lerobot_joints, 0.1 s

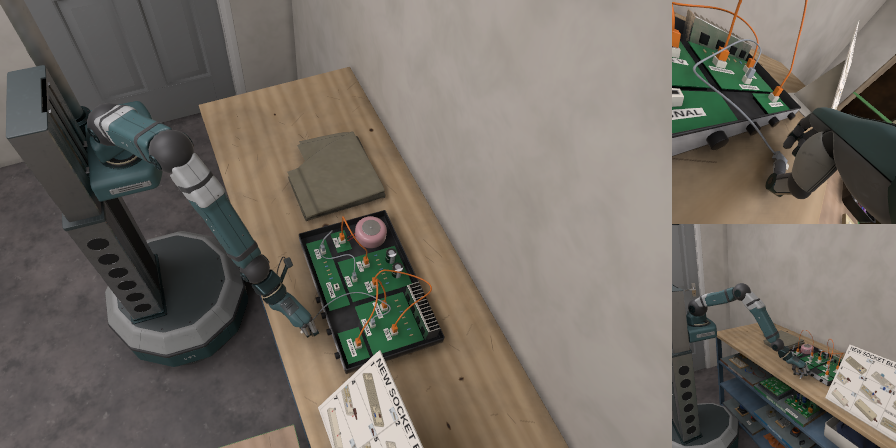R joints 60 61 86 -15 8, 426 -591 10, 17 -13 -98, 39 -90 19, 11, tips 17 28 106, 17 66 108, 6 43 74. Torso joints 649. Base. Camera 324 -1172 1410, 17 53 -83, 95 -31 0
{"j1.pos": 59.9, "j2.pos": 60.9, "j3.pos": 85.6, "j4.pos": -14.9, "j5.pos": 8.1, "grip.pos": 12, "thumb_x.pos": 17.3, "thumb_y.pos": 28.0, "thumb_z.pos": 106.2, "index_x.pos": 17.4, "index_y.pos": 65.6, "index_z.pos": 107.5, "middle_x.pos": 6.4, "middle_y.pos": 43.4, "middle_z.pos": 74.0, "t1.pos": 649.4, "forward.pos": 0.0, "left.pos": 0.0, "turn_left.pos": 0.0}

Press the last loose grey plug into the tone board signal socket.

{"j1.pos": 59.8, "j2.pos": 62.0, "j3.pos": 85.4, "j4.pos": -16.3, "j5.pos": 8.1, "grip.pos": 12, "thumb_x.pos": 17.2, "thumb_y.pos": 27.8, "thumb_z.pos": 106.3, "index_x.pos": 17.0, "index_y.pos": 65.6, "index_z.pos": 107.4, "middle_x.pos": 6.4, "middle_y.pos": 43.4, "middle_z.pos": 74.2, "t1.pos": 649.4, "forward.pos": 0.0, "left.pos": 0.0, "turn_left.pos": 0.0}
